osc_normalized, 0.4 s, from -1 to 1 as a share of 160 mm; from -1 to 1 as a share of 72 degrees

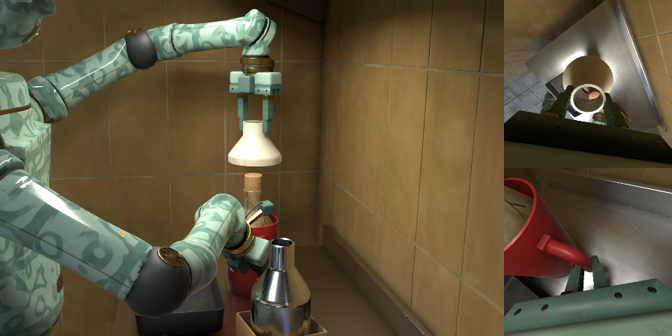R 554 42 78, 53 42 -74, 61 -79 0, 15. L 561 203 364, 0 0 -100, 68 -74 0, 53. Base. Camera 303 -997 534, 20 96 -21, 98 -20 1

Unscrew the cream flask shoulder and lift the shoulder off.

[0.000, 0.000, 0.000, 0.000, 0.000, 0.000, 1.00, 0.135, 0.530, -0.056, -0.003, -0.006, 0.024, 0.21, 0.000, 0.000, 0.000]
